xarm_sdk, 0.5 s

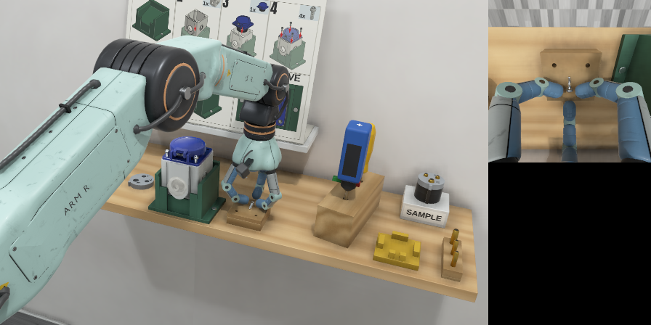R 634 -107 27, -1 0 -100, 50 86 0, 20, tips 0 -18 132, 15 9 132, -16 9 132. Base. Camera -260 -349 591, 85 25 -46, 31 -95 6
arm.set_servo_cartesian([633.9, -107.4, 26.8, -179.8, -0.5, 149.7])
arm.set_gripper_position(117)
arm.move_thumb(0.0, -18.3, 132.3)
arm.move_index(14.9, 8.6, 132.3)
arm.move_middle(-15.6, 8.8, 132.5)
base.move(0.0, 0.0, 0.0)

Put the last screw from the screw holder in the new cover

arm.set_servo_cartesian([634.3, -107.3, 24.9, -179.9, -0.5, 149.7])
arm.set_gripper_position(64)
arm.move_thumb(0.0, -13.3, 132.3)
arm.move_index(10.9, 6.6, 132.3)
arm.move_middle(-11.7, 6.8, 132.5)
base.move(0.1, 0.0, 0.0)
